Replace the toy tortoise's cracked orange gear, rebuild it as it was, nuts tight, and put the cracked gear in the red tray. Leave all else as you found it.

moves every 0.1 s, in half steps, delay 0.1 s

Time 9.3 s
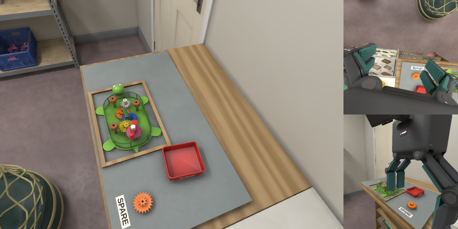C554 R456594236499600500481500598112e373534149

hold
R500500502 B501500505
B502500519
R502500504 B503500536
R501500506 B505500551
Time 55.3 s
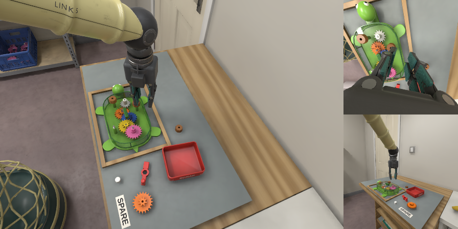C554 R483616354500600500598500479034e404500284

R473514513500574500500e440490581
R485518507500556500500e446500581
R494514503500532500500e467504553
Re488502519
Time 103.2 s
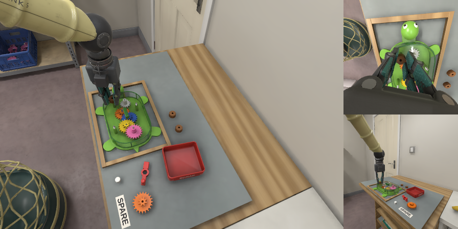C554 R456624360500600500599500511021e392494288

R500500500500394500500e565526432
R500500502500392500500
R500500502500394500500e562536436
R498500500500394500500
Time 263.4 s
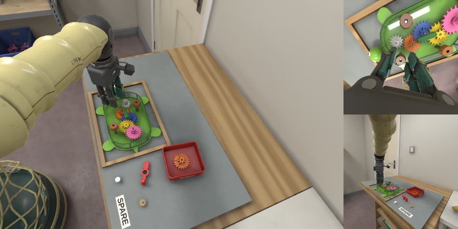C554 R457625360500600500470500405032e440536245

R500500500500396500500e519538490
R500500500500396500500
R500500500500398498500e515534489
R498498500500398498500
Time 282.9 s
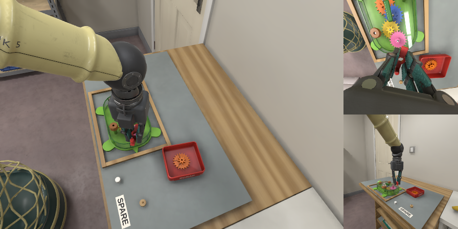C554 R480616324500600499599500488017e394491273

R490520523
R497506508
hold
hold
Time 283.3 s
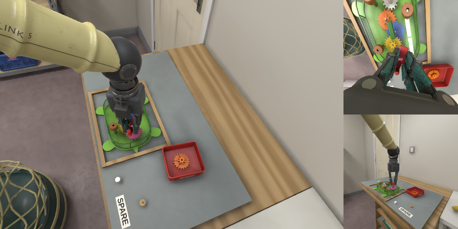C554 R477619331500600500599500486017e394492278

hold
hold
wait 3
R498504498504500498500
R498508498508500499500
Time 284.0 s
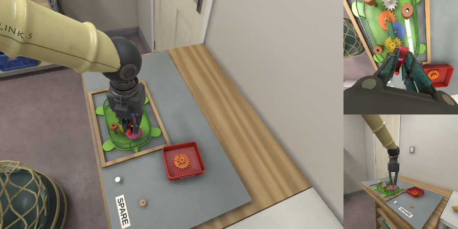C554 R477619331500600500599500486017e394492278

R498510498512500499500
R500508498514500499500
R498506496516498498500
R499504494518500496500
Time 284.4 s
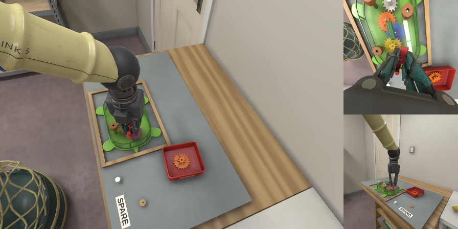C554 R477621331501600507599500486017e396492271

R500504496514500497500
R500506500
R500506504
R499502506
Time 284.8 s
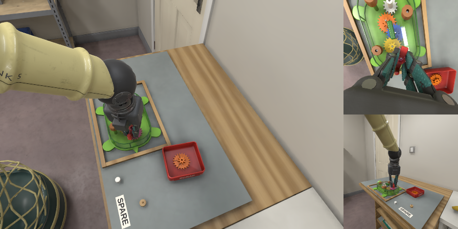C554 R477623330502598518599500487017e398492263

R499502506
R501502506
hold
R500500502498500500500
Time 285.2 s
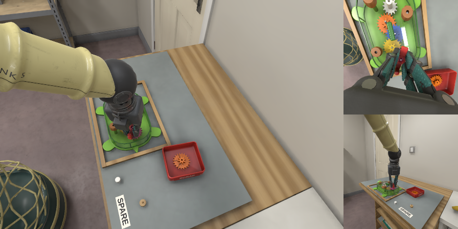C554 R477623331502598518599500487017e399493264

R500500502490500501500
R500500504482500502500
R497502506478500504500
R500502502478500502500
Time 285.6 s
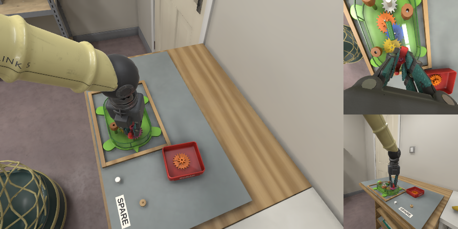C554 R477623331501599511599500487017e397493270

R500502500486500501500e494506538
hold
hold
hold
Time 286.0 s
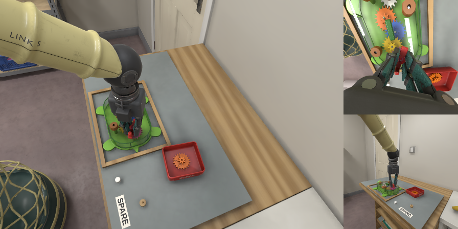C554 R477624332500600500599500487017e396493279

R498506500
R498510498
R500508498
hold
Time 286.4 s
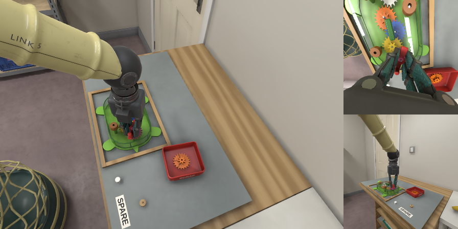C554 R477625331500600500599500487017e396494279

hold
hold
R500500500500500500514
hold
hold
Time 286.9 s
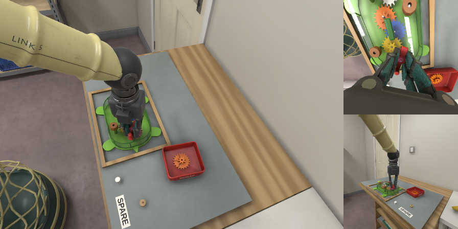C554 R477625331500600500599500487017e396494279

hold
R498498502
R498486502
R500472500
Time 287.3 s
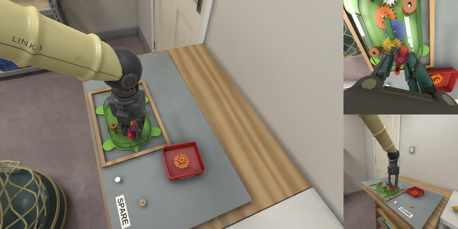C554 R477625331500600500599500487031e396494279

R500466500
R499466494
R492470463
R483474428500502502500e477476444
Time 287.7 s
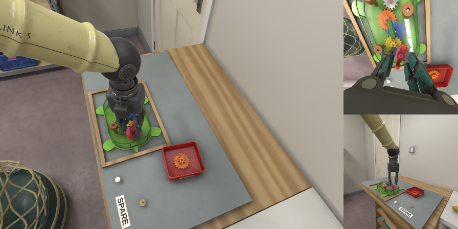C554 R477619331501600500599500487031e393492278

R478484399e475474427
R477500385500502500500e475478423
R477526387498502500500e486488432
R477548401
